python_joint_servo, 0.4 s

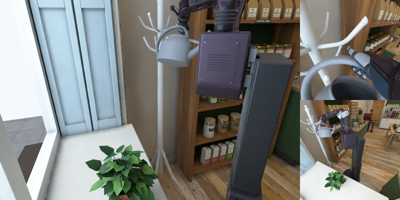R joints 16 140 -10 122 88 -73 144, 372 -444 618, 55 -12 -83, -25 -97 -2, 0, tips 55 80 67, 17 32 57, 5 33 54, -8 31 50, -18 32 51. Torso joints 913. Camera -22 705 657, 43 -82 -37, -89 -45 -2
arm.servo_j([0.281, 2.448, -0.177, 2.123, 1.532, -1.278, 2.512])
arm.gripper.move(0.000)
arm.move_thumb(0.055, 0.080, 0.067)
arm.move_index(0.017, 0.032, 0.057)
arm.move_middle(0.005, 0.033, 0.054)
arm.move_ring(-0.008, 0.031, 0.050)
arm.move_little(-0.018, 0.032, 0.051)
torso.move(0.913)

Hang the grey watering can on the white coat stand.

arm.servo_j([0.329, 2.341, -0.298, 2.170, 1.340, -1.191, 2.567])
arm.move_thumb(0.054, 0.080, 0.067)
arm.move_index(0.018, 0.034, 0.053)
arm.move_middle(0.005, 0.036, 0.053)
arm.move_ring(-0.009, 0.033, 0.047)
arm.move_little(-0.017, 0.033, 0.048)
